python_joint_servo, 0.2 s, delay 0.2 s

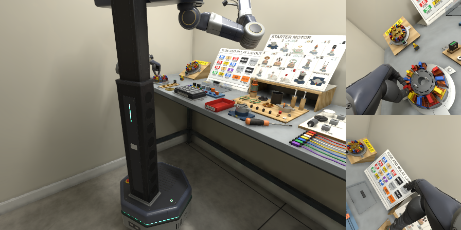R joints 73 77 -49 103 70 -98 17, 462 -372 1237, 0 0 -100, 100 0 0, 96, tips 15 -12 123, 21 106 124, 4 106 125, -13 107 122, -28 104 102. L joints 59 18 -43 90 38 -70 -38, 504 290 918, 6 -3 -100, -92 38 -7, 0, tips 15 -36 124, 16 -57 126, 7 -45 62, -10 -43 56, -22 -42 51. Torso joints 700. Base. Camera -862 -655 1267, 79 46 -40, 50 -87 -1
right.servo_j([1.268, 1.344, -0.850, 1.796, 1.228, -1.704, 0.296])
right.gripper.move(0.096)
right.move_thumb(0.015, -0.012, 0.123)
right.move_index(0.021, 0.106, 0.124)
right.move_middle(0.004, 0.106, 0.125)
right.move_ring(-0.013, 0.107, 0.122)
right.move_little(-0.028, 0.104, 0.102)
left.servo_j([1.028, 0.322, -0.754, 1.563, 0.657, -1.222, -0.671])
left.gripper.move(0.000)
left.move_thumb(0.015, -0.036, 0.124)
left.move_index(0.016, -0.057, 0.126)
left.move_middle(0.007, -0.045, 0.062)
left.move_ring(-0.010, -0.043, 0.056)
left.move_little(-0.022, -0.042, 0.051)
torso.move(0.700)
base.move(0.000, 0.000, 0.000)

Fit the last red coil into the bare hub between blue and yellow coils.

left.gripper.move(0.004)
left.move_thumb(0.015, -0.034, 0.124)
left.move_index(0.015, -0.060, 0.126)
left.move_middle(0.007, -0.044, 0.067)
left.move_ring(-0.010, -0.043, 0.059)
left.move_little(-0.021, -0.040, 0.054)
